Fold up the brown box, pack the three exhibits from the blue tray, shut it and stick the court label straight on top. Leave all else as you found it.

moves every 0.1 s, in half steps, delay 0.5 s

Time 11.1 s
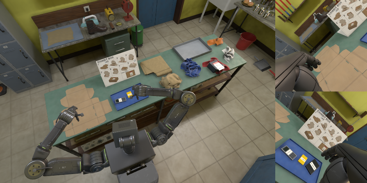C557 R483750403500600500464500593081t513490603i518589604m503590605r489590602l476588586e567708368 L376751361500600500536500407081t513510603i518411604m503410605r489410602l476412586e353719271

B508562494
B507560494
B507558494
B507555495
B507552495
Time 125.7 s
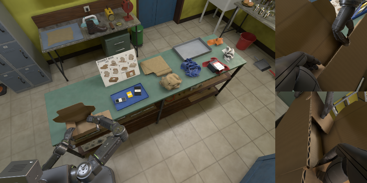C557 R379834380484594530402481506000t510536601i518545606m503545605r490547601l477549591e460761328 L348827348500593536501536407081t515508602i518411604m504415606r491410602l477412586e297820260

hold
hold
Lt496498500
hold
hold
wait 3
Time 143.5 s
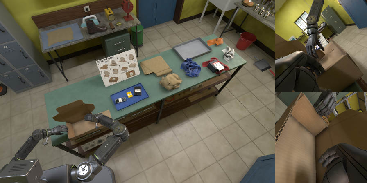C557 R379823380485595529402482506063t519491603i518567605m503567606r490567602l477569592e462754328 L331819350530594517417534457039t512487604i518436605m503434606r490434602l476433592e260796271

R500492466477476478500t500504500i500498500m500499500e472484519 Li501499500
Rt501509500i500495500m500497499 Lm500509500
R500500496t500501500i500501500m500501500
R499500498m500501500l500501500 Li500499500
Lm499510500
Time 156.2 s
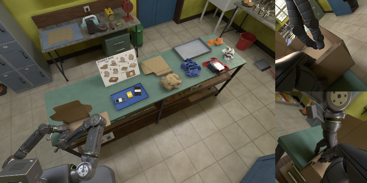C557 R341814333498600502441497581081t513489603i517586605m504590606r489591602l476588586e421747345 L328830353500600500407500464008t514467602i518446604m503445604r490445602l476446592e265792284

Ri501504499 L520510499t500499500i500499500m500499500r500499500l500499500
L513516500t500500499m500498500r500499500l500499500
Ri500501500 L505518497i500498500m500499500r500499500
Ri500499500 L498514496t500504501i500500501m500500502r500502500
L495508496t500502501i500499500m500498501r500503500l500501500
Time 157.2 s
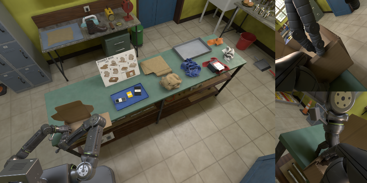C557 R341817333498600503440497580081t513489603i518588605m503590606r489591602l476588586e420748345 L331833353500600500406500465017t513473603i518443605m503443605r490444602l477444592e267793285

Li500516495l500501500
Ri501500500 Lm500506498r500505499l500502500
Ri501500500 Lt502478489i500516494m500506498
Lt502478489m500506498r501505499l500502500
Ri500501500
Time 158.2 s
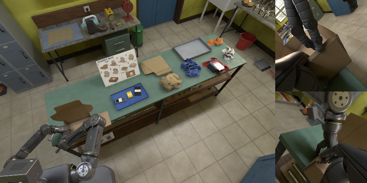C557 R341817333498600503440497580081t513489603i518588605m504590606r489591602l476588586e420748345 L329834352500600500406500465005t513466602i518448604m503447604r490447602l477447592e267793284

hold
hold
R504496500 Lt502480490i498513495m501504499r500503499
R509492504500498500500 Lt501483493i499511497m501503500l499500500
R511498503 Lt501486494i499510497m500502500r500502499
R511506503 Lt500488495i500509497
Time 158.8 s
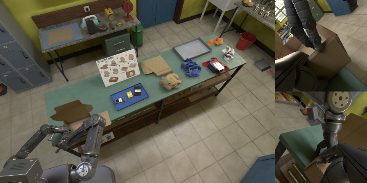C557 R341817333498600503440497580081t513489603i518589604m504590606r489591602l476588586e420748345 L329834353500600500406500465004t513465602i518449604m503448603r490448601l477448591e267793284

R505514502 L500502500t500489495i499508497l501500500
R503518501 Lt500490496r500502500
R502520499 Lt500491497i500507498m500501500r500501500
R502524499 Li500507498
Ri499497501 Lr500502499l499500500
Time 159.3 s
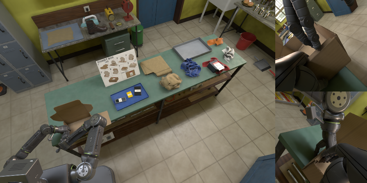C557 R343816333498600503440497580081t513489603i518589604m504590606r489591602l476588586e422747345 L329834353500600500406500465005t513465602i518448605m504448604r490448601l477448591e267793284

Ri499495502
Ri498492503
Ri498490504 Lt500491497m501502499
Ri498489504 Lt500492497
Ri498488504
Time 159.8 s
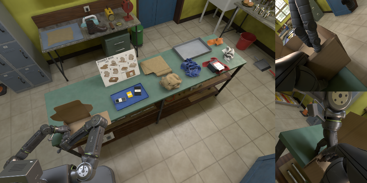C557 R343818333497600505439494579081t513489603i519594602m504590606r489591602l476588586e422749345 L329834353500600500406500465005t513466603i518448605m503447605r489448602l478448591e267793284

Ri498487504
hold
Ri498486505
Ri498485505
Ri498484505
Ri498484505
R504506500i498484505
R504490500i498483505
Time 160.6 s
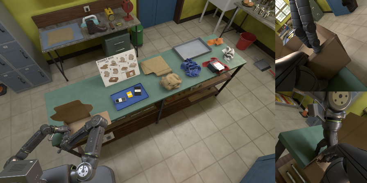C557 R343818333496600506439493579081t513490603i518594602m504590606r489591602l476588586e423750345 L329834353500600500406500465005t513466603i518448605m504447604r489448601l477448591e267793285

R504480500
R507480501495500496500e504476500
R506486499i498491502e504482500
R504492500i500504499e502490499
Ri501511497e503492501
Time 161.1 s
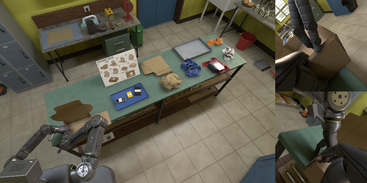C557 R342818334496600505439493579081t513489603i518591604m504590606r489591602l476588586e423750345 L329834353500600500406500465005t513466603i518448605m504447604r489448601l477448591e267793285

Ri502512497
Ri501510497
hold
hold
R498506496
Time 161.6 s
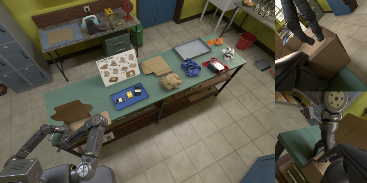C557 R344815334498600503439496579081t513489603i516578607m504590606r489591602l476588586e423747345 L329834353500600500406500465005t513466603i518448605m504448604r489448601l477448591e267793284

R496512497
R496516497
R499518498
R501518497
R501520497i501503499
R502524499
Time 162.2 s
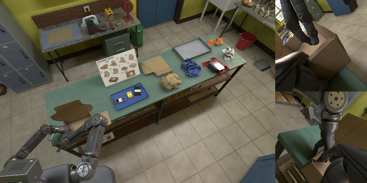C557 R343815334498600503439496579081t513489603i517586605m504590606r489591602l476588586e423746345 L329834353500600500406500465005t513466603i518448605m504448604r489448601l477448591e267793284

R500526500i502501500
Ri502500500
Ri502498501 Lt502491497m499502500r501501500
R500520504i501496502
Ri499495502
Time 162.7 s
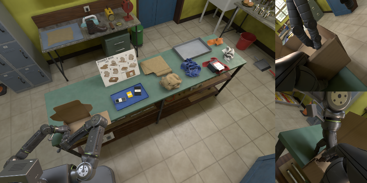C557 R343817334497600504439495579081t513489603i516589604m504590606r489591602l476588586e423749345 L329834353500600500406500465005t512466603i518448605m504448604r489448601l477448591e267793284

Ri498493503
Ri497492503 Lt502489496
Ri496490504
Ri496489504
Ri496488504
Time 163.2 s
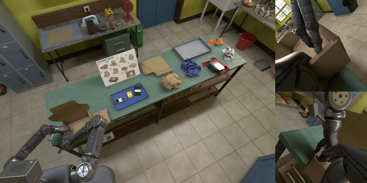C557 R343819333495600506439492579081t513489603i520594602m504590606r489591602l476588586e423750345 L329834353500600500407500464006t512467603i517449604m503448604r490449601l477448591e267793284

Ri496488504
Ri497488504
Ri498487504
R501510502
R500494500i500488504
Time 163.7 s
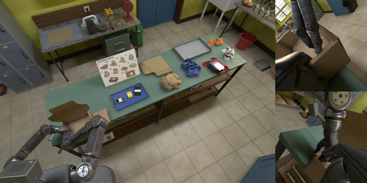C557 R343819333495600506439492579081t513490603i519593602m504590606r489591602l476588586e423750345 L329834353500600500407500464006t512467603i517449604m503448605r490449601l477448591e267793284

R499480498i501488504
R500468496i501489503e498466501 Le500498500
R501466493i502493502
Ri502504499
R501488497i502509498
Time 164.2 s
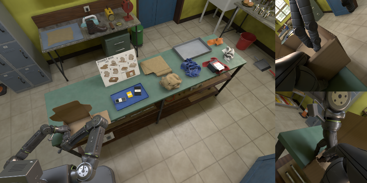C557 R343818334495600506439492579081t513489603i515591603m504590606r489591602l476588586e423750345 L329834353500600500406500465005t512466603i517449605m503448605r490448602l477448591e267793285

Ri501509498
hold
hold
Lt501493498i500506498r500501500
Lt500498499i500502499m500501499r500501500
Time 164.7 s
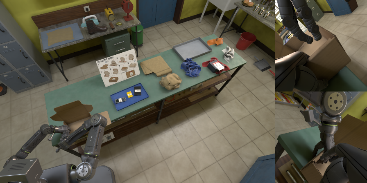C557 R343813334498600503439496579081t513489603i516580607m504590606r489591602l476588586e423745345 L329834353500600500406500465005t513466603i518448605m503448605r490448602l477448591e267793284

Lt500501500i500499500m500499500r500499500l500499500
Lt500501500i500499500m500498500l500498500
Lt500502500i500498500m500498500r500498500l500497500
Lt500502500i500498500m500497500r500497500l500497500
Lt500508500i500494500m500494500r500494500l500494500
Lt500511501i500492500m500494500r500493500l500493500
Lt500511501i500494500r500495500l500494500
Li500498501
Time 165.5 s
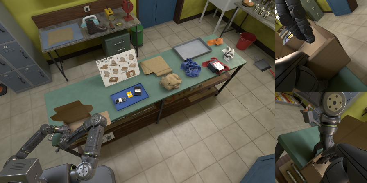C557 R343813334498600503439497579081t513489603i517589604m504590606r489591602l476588586e423745345 L329834353500600500406500465008t513467603i518447605m503447605r490447602l477447591e267793284

hold
Lt500502500i500501500
hold
hold
hold
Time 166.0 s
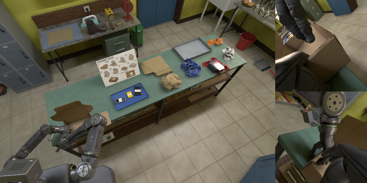C557 R343813334498600503439497579081t513489603i517589604m504590606r489591602l476588586e423745345 L329834353500600500406500465026t513478604i518439605m503440605r490440602l477439591e267793284

hold
R523490502 L504472498
R547480505 L504446500t500502500i500499500m500499500r500499500l500498500
R569472507 L506426499
R578472512501496502500e597474475 L506424499t500503500i500497500m500497500r500497500l500497500e487464523
R584480520501490502500e615476461 L506428499e482452525
R589488528502484504500e628484447 L505434502t500503500i500497500m500497500r500497500l500497500e482448525
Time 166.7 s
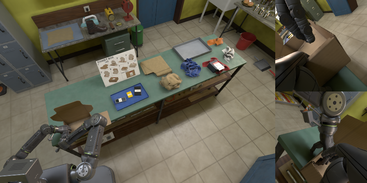C557 R343813334498600503439497579081t513489603i517589604m504590606r489591602l476588586e423745345 L329834353500600500406500465029t512481604i518440605m503439605r490439602l477438591e267793284

R591496532502480504500e631494435 L506444504500498500500t500503500i500497500r500497500e489458522
R588500531503478505500e625498424 L511454503t500503500m501498500l500497500
R588502531505478504500e619504416 L517468507500496500500t500503500i500497500m501497500r500497500l500497500
R590502535505478504500e615520405 L523480515500494500500t500503500
R602504540505474504500e613530388 L532492522500490500500t500504500i500496500m500496500r500496500l500498500
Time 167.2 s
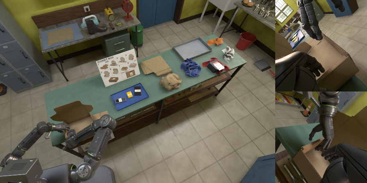C557 R358808337497600503437495577081t513489603i517589604m504590606r489591602l476588586e440741341 L330820353500600500406500465035t512484604i518437605m503436605r490436602l477434591e264787288

R616506546503470505500e602538375 L540500529500488500500t501502500i500498500m500498500r500498500l500498500
R627506549505468506500e586536375 L546504533500486500500t501505500i500495500m500495500r500495500l501497501
R630504552506466508500e565530390 L549506533500484500500t500502500i500498500m500498500r500498500l500497500
R629504553508468507500 L546506533502484499500t500506500i500494500m500494500r500494500l500497500
R618502550506468508500 L542504530502486499500t500502500i500498500m500498500r500498500
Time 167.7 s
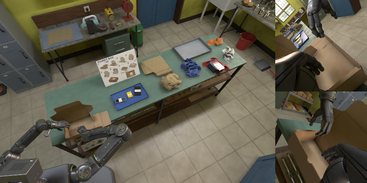C557 R375808343493600505426492567081t513489603i517589604m504590606r489591602l476588586e467741324 L333812355500600500407500462042t512488604i518433605m504433605r490433602l477431591e264781292

R594500539505474506500 L535502525502488499500t500505500i500496500m500495500r500495500l500495498
R571498529505480504500 L525502518
R541498515504488503500 L514502511502494499500l500497499
hold
hold
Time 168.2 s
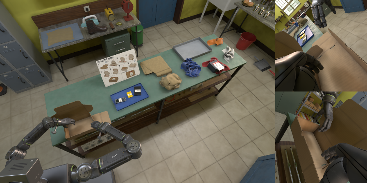C557 R404810355487599505412486546081t513489603i517589604m504590606r489591602l476588586e484748299 L343813363500600500412500452055t513494604i518427605m504427605r490426602l477427592e272781298

L498498496500500500500
hold
hold
hold
hold
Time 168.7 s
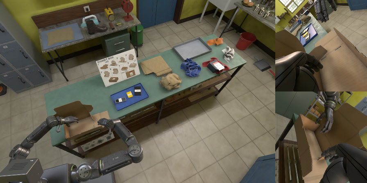C557 R416810360483598506408482535081t513489603i517589604m504590606r489591602l476588586e486749293 L348814366500600500415500448061t513498604i518424605m504423605r490423602l477423591e277782301

R495496496 L496498497
hold
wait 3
L498500496
R496498497 L495498496
R495498496 B500498500
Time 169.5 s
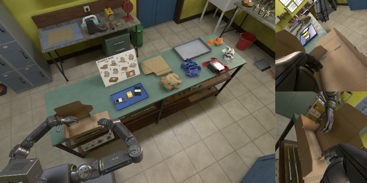C557 R416810360484598506408482535081t513489603i517589604m504590606r489591602l476588586e486749293 L347813366500600500415500448061t513498604i518424605m504423605r490423602l477422591e277782301

R493498495 L493498495 B500497500
R493500495 L493500495 B500497500
R490500494 L492500493 B501496500
R487498493 L487498493 B501495500
R487498493 L487498493 B501494501
R486498491 L486498494 B501494501
R484498490 L485498492 B501493500
